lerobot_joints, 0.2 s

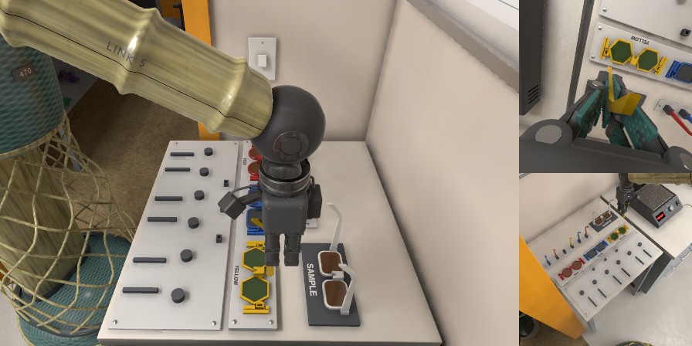R joints 123 19 28 76 -40 -58 5, 907 -226 153, 1 1 -100, -32 95 0, 4. Torso joints 735. Base. Camera 990 -555 592, -26 72 -64, 94 34 0
{"j1.pos": 122.8, "j2.pos": 19.2, "j3.pos": 27.6, "j4.pos": 75.9, "j5.pos": -39.6, "j6.pos": -57.9, "j7.pos": 4.8, "grip.pos": 3, "t1.pos": 734.9, "forward.pos": 0.0, "left.pos": 0.0, "turn_left.pos": 0.0}

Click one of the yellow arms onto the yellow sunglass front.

{"j1.pos": 121.3, "j2.pos": 19.1, "j3.pos": 26.7, "j4.pos": 75.8, "j5.pos": -40.0, "j6.pos": -55.8, "j7.pos": 4.6, "grip.pos": 0, "t1.pos": 735.1, "forward.pos": 0.0, "left.pos": 0.0, "turn_left.pos": 0.0}
